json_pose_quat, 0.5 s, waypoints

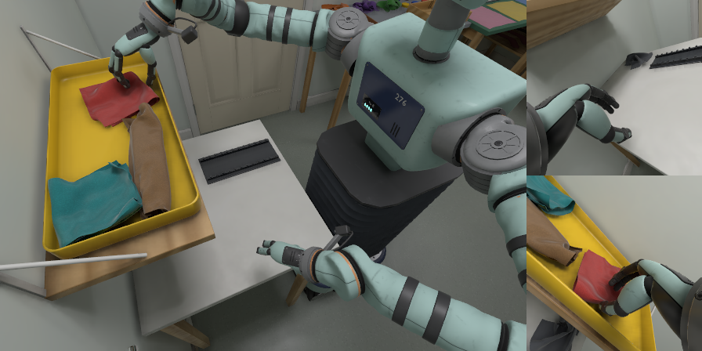R 617 -220 370, 18 1 -98, 98 0 18, 31, tips 12 18 105, 18 61 105, 4 61 105. L 446 153 112, -4 -34 -94, -81 57 -17, 40, tips 13 -13 105, 18 -66 105, 3 -66 106. Base. Camera 583 335 709, -26 -53 -80, -91 41 3
{"right": {"position": [0.617, -0.220, 0.370], "rotation": [0.061, 0.703, 0.705, 0.065], "gripper": 0.031, "thumb": [0.012, 0.018, 0.105], "index": [0.018, 0.061, 0.105], "middle": [0.004, 0.061, 0.105]}, "left": {"position": [0.446, 0.153, 0.112], "rotation": [0.098, 0.442, -0.879, 0.145], "gripper": 0.040, "thumb": [0.013, -0.013, 0.105], "index": [0.018, -0.066, 0.105], "middle": [0.003, -0.066, 0.106]}, "base": [0.000, 0.000, 0.000]}

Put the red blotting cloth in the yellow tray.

{"right": {"position": [0.619, -0.220, 0.395], "rotation": [0.053, 0.692, 0.717, 0.057], "gripper": 0.036, "thumb": [0.013, 0.015, 0.105], "index": [0.018, 0.064, 0.105], "middle": [0.004, 0.063, 0.105]}, "left": {"position": [0.445, 0.153, 0.112], "middle": [0.003, -0.066, 0.105]}}
